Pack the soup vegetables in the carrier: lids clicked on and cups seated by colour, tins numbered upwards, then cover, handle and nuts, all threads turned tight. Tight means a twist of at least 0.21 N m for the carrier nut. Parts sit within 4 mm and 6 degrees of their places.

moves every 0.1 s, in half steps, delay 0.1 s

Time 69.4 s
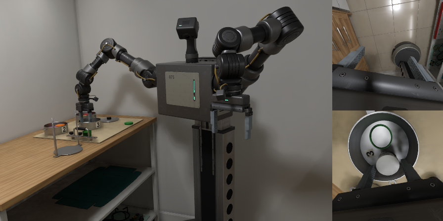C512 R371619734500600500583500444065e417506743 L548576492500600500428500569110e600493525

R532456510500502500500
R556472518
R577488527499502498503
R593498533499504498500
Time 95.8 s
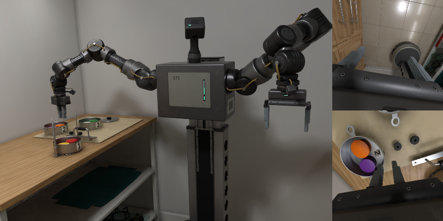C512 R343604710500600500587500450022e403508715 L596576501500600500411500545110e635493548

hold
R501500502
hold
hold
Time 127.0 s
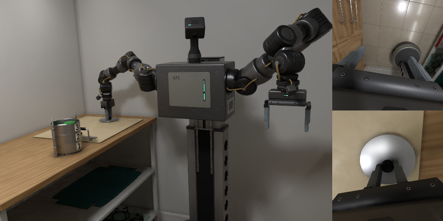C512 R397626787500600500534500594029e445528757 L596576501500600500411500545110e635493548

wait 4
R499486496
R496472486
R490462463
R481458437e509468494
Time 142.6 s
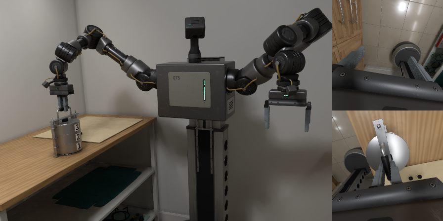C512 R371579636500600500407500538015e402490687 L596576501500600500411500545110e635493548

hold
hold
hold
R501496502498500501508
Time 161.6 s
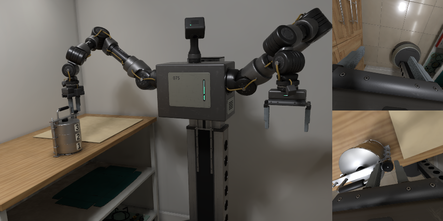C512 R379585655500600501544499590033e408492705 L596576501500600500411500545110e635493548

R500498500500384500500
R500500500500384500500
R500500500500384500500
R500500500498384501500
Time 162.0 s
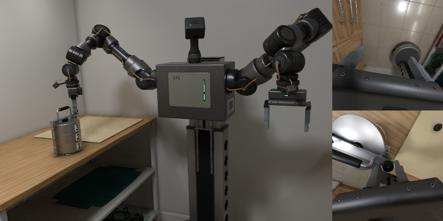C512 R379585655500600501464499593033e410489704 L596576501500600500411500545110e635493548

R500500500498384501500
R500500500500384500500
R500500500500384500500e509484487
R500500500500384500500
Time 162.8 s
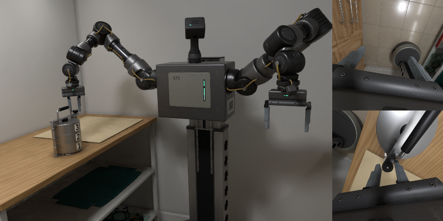C512 R379585655500600500411500455033e412485701 L596576501500600500411500545110e635493548

R500500500500384500500
R502498499500392500477
R502498499500432500500
R500500500500484500500
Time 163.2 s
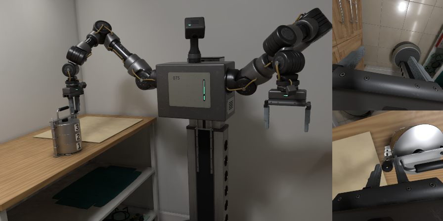C512 R379585655500600500469500405033e413484700 L596576501500600500411500545110e635493548

R498500499500544500500
R498500499500590500500
R498500499500612500500
R498500499500616500500
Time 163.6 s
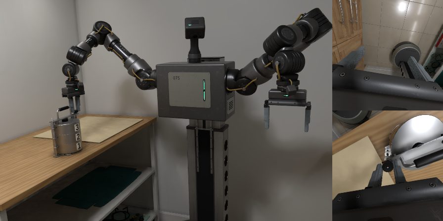C512 R379585655500600500436500423026e413485701 L596576501500600500411500545110e635493548

R498500501500616500500
R498500501500616500500
R498500501500618500500
R500500500500616500500
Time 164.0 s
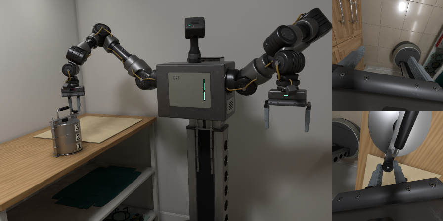C512 R379585655500600500400500496026e411487703 L596576501500600500411500545110e635493548

R500500500500616500500
R500500500500616500500
R500500500500616500500
R500500500500616500500
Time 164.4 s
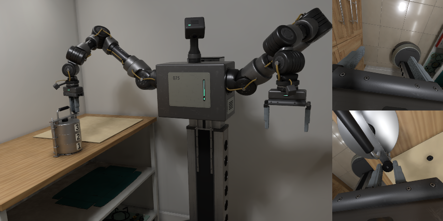C512 R379585655500600500430500571026e409490705 L596576501500600500411500545110e635493548

R502500499500614500500
R502500499500614500500
R502500499500616500500
R502500499500616500500
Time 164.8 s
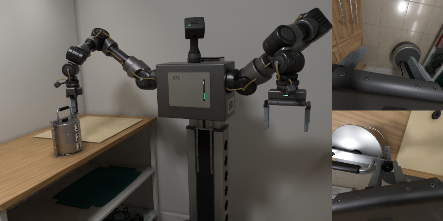C512 R379585656500600500504500600026e408493707 L595576501500600500411500545110e635493548

R501500498500616500500e494506502
R501500498500616500500
R501500498500616500500
R501500498500616500500
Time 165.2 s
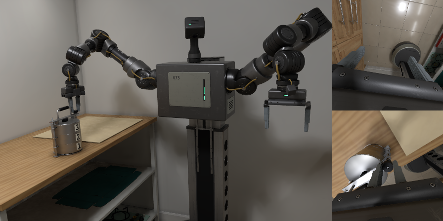C512 R379585656500600500577500564026e407495708 L596576501500600500411500545110e635493548

R501500498500616500500
R501500498500616500500
R501500496500614500500e498504499
R499500496500616500500e506486492
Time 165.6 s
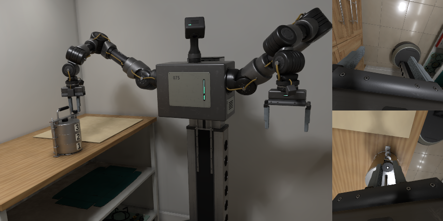C512 R379585656500600500599500486026e405498709 L596576501500600500411500545110e635493548

R499500496500614500500
R499500496500614500500
R499500496500616500500e497508505
R499500496498610501510
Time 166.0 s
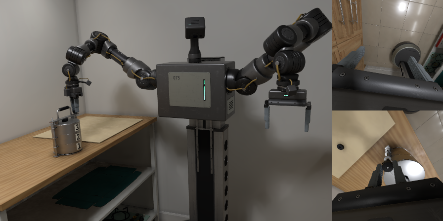C512 R379585656500600501557500418026e405497709 L596576501500600500411500545110e635493548

R497500497498570501506
R497500497500532500500
hold
R500502500
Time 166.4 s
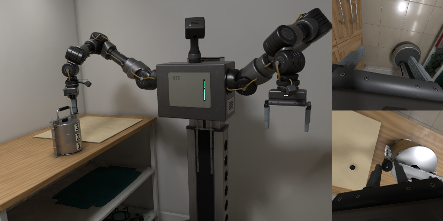C512 R379585655500600501517500401032e405498709 L596576501500600500411500545110e635493548

hold
hold
hold
hold
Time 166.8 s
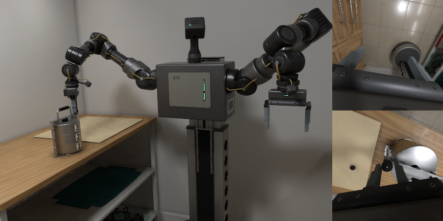C512 R379585655500600500517500401032e405499709 L596576501500600500411500545110e635493548

R500500500500454500500
R500500500500408500500
R502500501500386500500
R502500501500384500500
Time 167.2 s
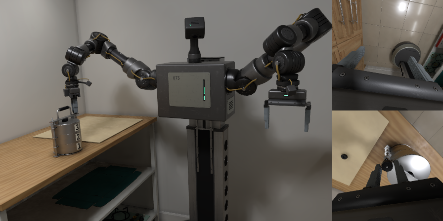C512 R379585655500600500556500417032e405498708 L596576501500600500411500545110e635493548

R500498500500384500500e508482492
R498498499500382500500
R500500500500384500500
R500500500500384500500
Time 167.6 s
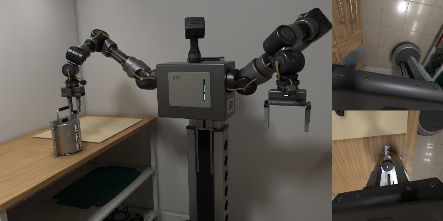C512 R379585655500600500599500485032e407495707 L596576501500600500411500545110e635493548

R500500500500384500500
R500500500500386500500
R500500500500384500500e510484491
R500498500500384500500
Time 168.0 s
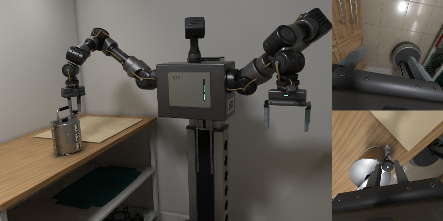C512 R379585655500600500578500563032e408493706 L596576501500600500411500545110e635493548

R501498502500384500500
R500500500500384500500
R500502500500384500500
R500500500500382500500
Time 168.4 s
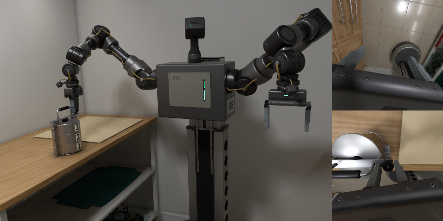C512 R379585655500600500505500600032e409490704 L596576501500600500411500545110e635493548

R500498500500384500500
R500498500500384500500
R500500500500384500500e508486492
R500500500500386500500
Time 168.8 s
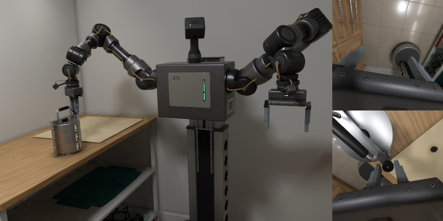C512 R379585655500600500429500571032e411488703 L596576501500600500411500545110e635493548

R501500502500384500500
R500500500500384500500
R500500500500384500500
R500500500499384498500e497506505
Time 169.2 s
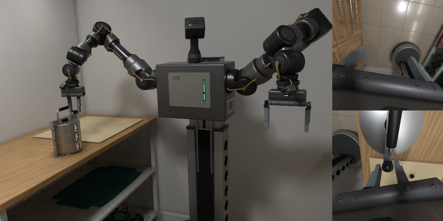C512 R379585655499600500400499495032e412485701 L596576501500600500411500545110e635493548

R500500500499386498500
R500500500500384500500
R500500500500384500500
R500500500500392500478
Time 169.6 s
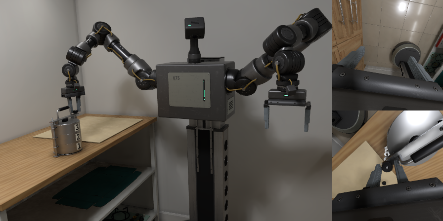C512 R379585655500600500436500423032e412485701 L595576501500600500411500545110e635493548

R500500500500432500500
R501500502500484500500
R499500498498544501500
R499500498498588501500
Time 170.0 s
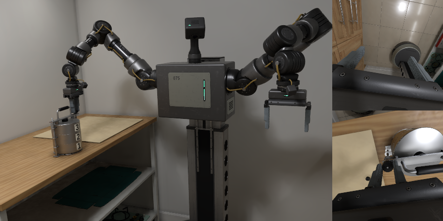C512 R379585656500600500466500406027e413484700 L596576501500600500411500545110e635493548

R499500498500610500500
R499500498500616500500
R499500498500616500500
R499500498500614500500
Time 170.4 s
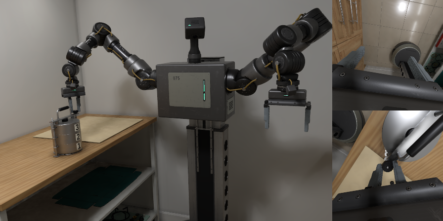C512 R379585655500600500410500457026e412486702 L596576501500600500411500545110e635493548

R499500498500618500500
R499500498500618500500
R499500498501616502500
R500500500500614500500
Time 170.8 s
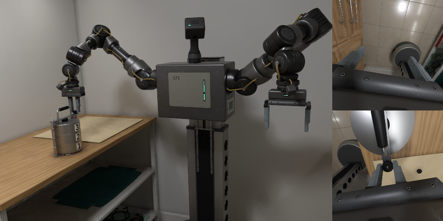C512 R379585655500600500408500538026e410489704 L596576501500600500411500545110e635493548

R500500500500614500500e495506503
R499500498500616500500
R499500498500616500500
R499500498500614500500
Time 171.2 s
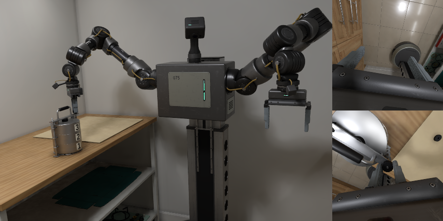C512 R379585655500600500465500594026e409491706 L596576501500600500411500545110e635493548

R499500498500614500500
R499500498502616499500
R499500498500616500500
R499500498500616500500
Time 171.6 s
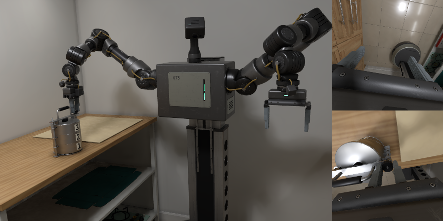C512 R379585656500600500546500589026e407494707 L596576501500600500411500545110e635493548

R499500498500616500500
R499500498500616500500
R499500498500614500500e496506501
R499500498500616500500
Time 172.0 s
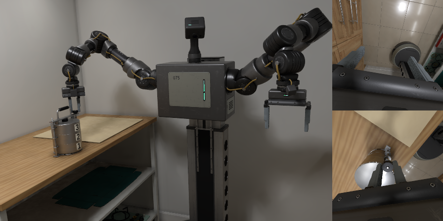C512 R379585656500600500596500527026e406497708 L596576501500600500411500545110e635493548

R499500498500616500500
R499500498500616500500e501498498
R499500498500616500500e507486494
R499500498500614500500
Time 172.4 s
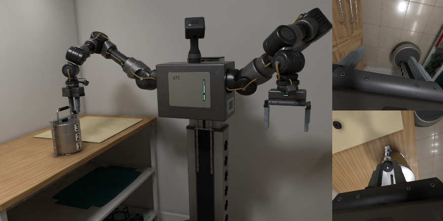C512 R379585656500600500584500446026e405497708 L596576501500600500411500545110e635493548

R499500498500614500500
R499500498500610500510
R499500498500574500506
R499500498500530500500
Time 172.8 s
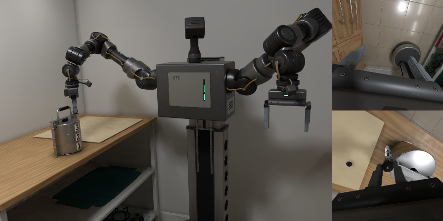C512 R379585655500600500522500403030e405498709 L596576501500600500411500545110e635493548

hold
hold
hold
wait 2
R500484500
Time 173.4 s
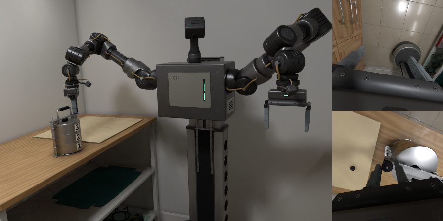C512 R379585655500600500516500401032e405499709 L596576501500600500411500545110e635493548

R500468500
R499452502
R498448507500498500500
R490462523498490501500
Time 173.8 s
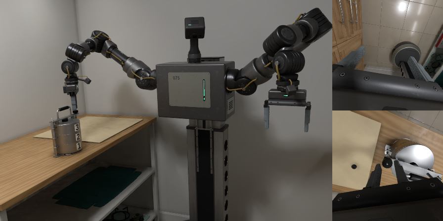C512 R379580655500600500516500401032e407495709 L596576501500600500411500545110e635493548

R481486540498482501510
R472512559500474500500e515504527
R463532574500466500500e512512530
R462550578500464500500
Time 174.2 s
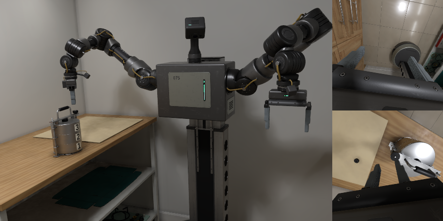C512 R375576663500600499528499404043e411493713 L596576501500600500411500545110e635493548

R466564575501466502500
R467574573501468502500
R467578571502468501500
R466578569502468499500
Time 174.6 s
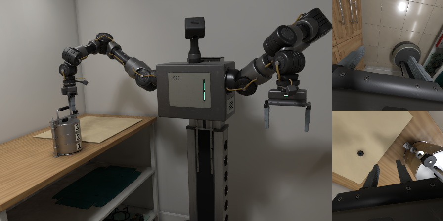C512 R368588679500600499551499414042e411500720 L596576501500600500411500545110e635493548

R468578568500468500500
R469578570501468502500
R468576568501468502500
R469572564501470502500
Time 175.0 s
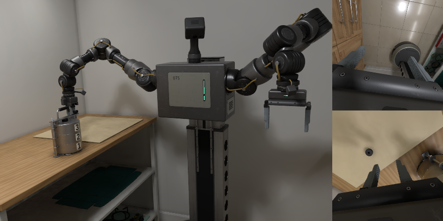C512 R361605693501600499569499428042e409508723 L596576501500600500411500545110e635493548

R472566559501474502500
R478548543501480502500
R487532528502488499500
R495514514502494499500
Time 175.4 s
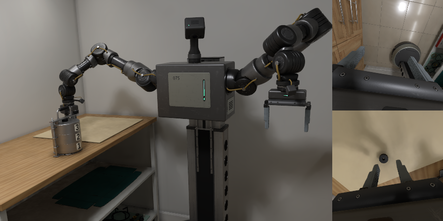C512 R355618705500600499582499442042e405514724 L595576501500600500411500545110e635493548

hold
hold
hold
hold
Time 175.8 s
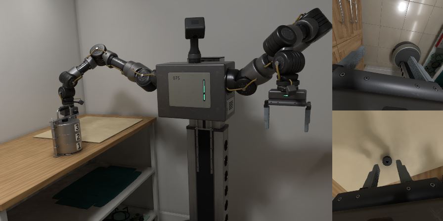C512 R355620707501600500583499445042e404515723 L596576501500600500411500545110e635493548

hold
R498504501501494502500
R498510501499488502500
R501516502498484501500
R498520501500482500500
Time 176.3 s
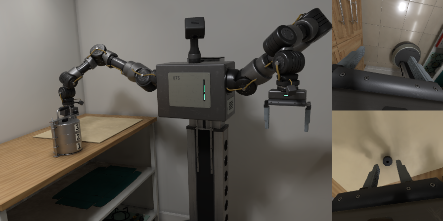C512 R355621707500600500585500448042e404515723 L596576501500600500411500545110e635493548

R498524501500486500500
R500528500
R502522499500498500500
R500512500
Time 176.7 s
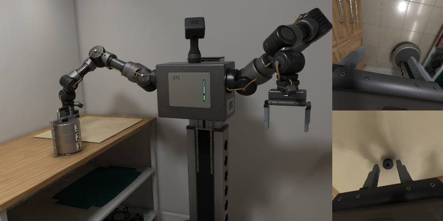C512 R354626707500600499590500456042e403518723 L596576501500600500411500545110e635493548

R500504500
hold
R502500499500500500468
hold
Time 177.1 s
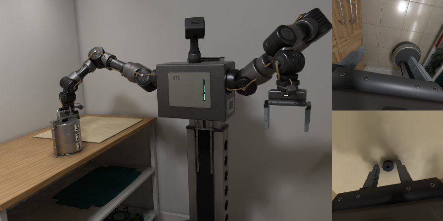C512 R354628707500600500590500456042e402519723 L596576501500600500411500545110e635493548

R500500500
hold
hold
hold
R499486496500498500500
